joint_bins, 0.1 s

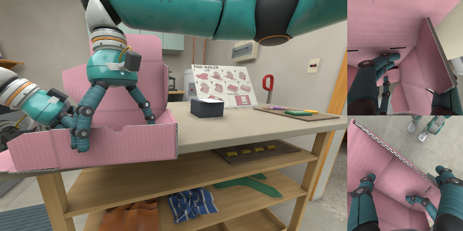R joints 105 29 -67 86 -86 100 133, 448 27 59, -12 -6 -99, -60 80 3, 126, tips 0 -74 145, 12 72 147, -12 75 145. L joints 73 69 -58 105 -81 37 46, 546 104 25, 29 -70 -65, 95 18 24, 42, tips 0 35 145, 12 -18 141, -12 -31 147. Torso joints 427. Base. Head -13 15. Camera 191 -20 151, 95 -21 -25, -22 -98 0

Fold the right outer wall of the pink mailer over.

124 130 129 127 132 128 123 255 128 129 128 128 128 128 128 127 128 128 128 128 128 128 128 128 99 128 128 128 128 128 128 128 128 128 128 128 128 128 128 128
